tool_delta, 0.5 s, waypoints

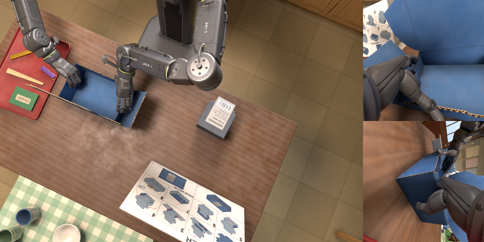R -445 1014 296, -10 86 -49, 94 -8 -34, 14, tips 14 29 103, 18 56 105, 3 55 105, -11 53 102, -23 53 91. L -254 982 233, -44 90 -6, -12 1 99, 81, tips 16 32 88, 18 -110 89, 3 -111 91, -11 -111 88, -26 -105 71. Base. Camera 1047, 1 99 13, 100 -1 0

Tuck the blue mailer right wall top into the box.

R496494498503499501486t500525489i499478492m501489496r500495498l500498500 L495499514502500500500t490496502i494510506m501500500r500501500l500499499 B500500500
